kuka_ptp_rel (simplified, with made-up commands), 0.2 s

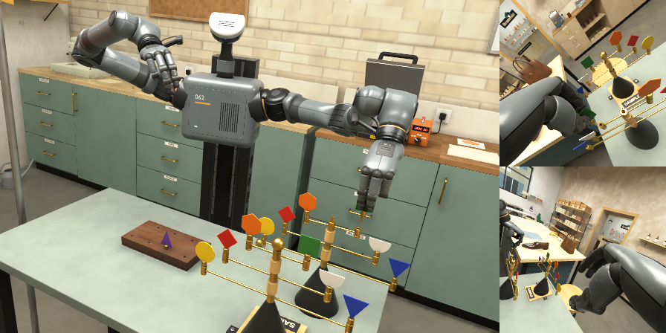R joints 102 76 -67 104 -84 44 -139, 553 -4 469, 26 45 -85, 83 34 44, 46, tips 17 16 123, 26 78 124, 6 78 124, -13 40 67. L joints 64 73 -35 63 86 -75 -11, 680 503 303, 1 0 -100, -98 21 -1, 0, tips 17 -39 123, 24 -55 124, 6 -51 125, -13 -42 57. Torso joints 616. Camera 1489 381 645, -92 -16 -35, -21 97 10

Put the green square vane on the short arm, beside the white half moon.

R: PTP_REL {A1 -0.09, A2 0.03, A3 0.00, A4 -0.05, A5 0.08, A6 -0.06, A7 -0.13}
R: GRIP(46.6)
L: PTP_REL {A1 -0.30, A2 -0.63, A3 1.24, A4 -1.04, A5 2.43, A6 -0.57, A7 -8.88}
L: SET_ring({ring_x -0.2, ring_y -1.8, ring_z -1.4})
